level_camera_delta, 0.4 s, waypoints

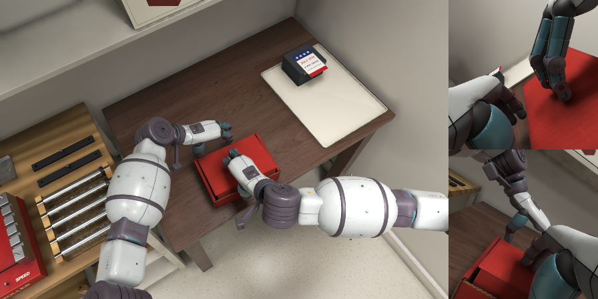R -6 908 372, -15 96 23, -41 -27 87, 80, tips 21 9 153, 30 108 155, 6 111 154. L -73 940 500, 20 97 11, -84 23 -50, 66, tips 22 -15 153, 30 -101 154, 6 -101 154. Base. Camera 1754, -4 89 46, 100 5 0

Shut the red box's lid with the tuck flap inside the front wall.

R502516498499501499499t500499500i500500500m499494500 L500500500500500500499t499500500i500500499m500500500 B500500500
